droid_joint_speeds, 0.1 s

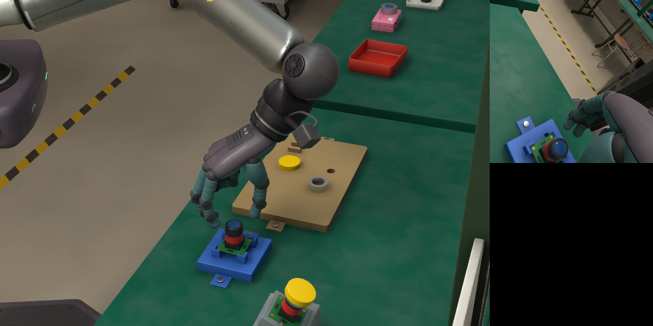R joints -3 77 -73 64 38 98 117, 481 -299 883, 0 0 -100, -99 -12 0, 43, tips 15 18 124, 24 76 126, 6 75 125, -10 40 63, -22 39 58. Torso joints 657. Camera 471 -1248 1577, 2 84 -54, 100 -5 -3

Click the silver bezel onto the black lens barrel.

[-0.29, -0.07, 0.02, 0.22, -0.16, -0.37, -0.44, 0.56, 0.000, 0.000, 0.000, 0.000, 0.000, 0.000, 0.000, 0.000, 0.000, 0.001, -0.001, 0.013, 0.000, 0.000, 0.000, 0.000]
